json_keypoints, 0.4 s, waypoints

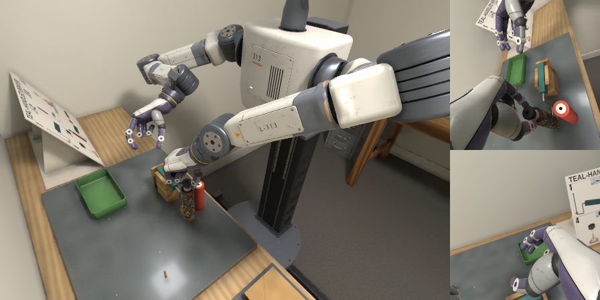R 499 -92 215, 41 58 -71, 82 -58 0, 52, tips 15 13 124, 23 80 125, 6 80 125, -10 40 66, -21 39 60. L 472 62 171, 1 -1 -100, -43 90 -1, 13, tips 16 -26 125, 15 -64 126, 7 -44 70, -10 -41 62, -22 -41 57. Base. Camera 705 472 647, -52 -59 -62, -77 64 4
{"right": {"points": [450.2, -161.4, 299.7, 469.9, -71.1, 215.1, 528.7, -112.6, 215.1], "thumb": [15.1, 13.3, 124.4], "index": [23.4, 80.4, 125.5], "middle": [5.9, 80.2, 125.2], "ring": [-10.0, 39.7, 66.1], "little": [-21.0, 38.9, 59.5]}, "left": {"points": [470.9, 62.3, 291.4, 464.6, 76.5, 171.3, 478.5, 47.0, 171.5], "thumb": [15.9, -26.4, 125.0], "index": [15.3, -63.7, 125.5], "middle": [6.6, -44.4, 69.9], "ring": [-9.6, -41.1, 62.2], "little": [-21.8, -41.0, 56.5]}, "base": [0.0, 0.0, 0.000]}

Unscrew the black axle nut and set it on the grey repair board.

{"right": {"points": [450.0, -162.9, 299.1, 469.6, -71.6, 215.6, 528.6, -112.6, 215.6], "thumb": [15.2, 13.2, 124.4], "index": [23.5, 80.1, 125.5], "middle": [5.9, 80.3, 125.2], "ring": [-10.4, 39.9, 66.8], "little": [-20.9, 38.6, 59.8]}, "left": {"points": [471.9, 61.4, 291.4, 465.7, 73.8, 171.4, 477.2, 48.9, 171.4], "thumb": [-0.8, -32.0, 124.5], "index": [30.7, -59.8, 125.0], "middle": [6.6, -44.3, 69.2], "little": [-21.7, -41.0, 56.6]}, "base": [0.0, -1.0, 0.000]}
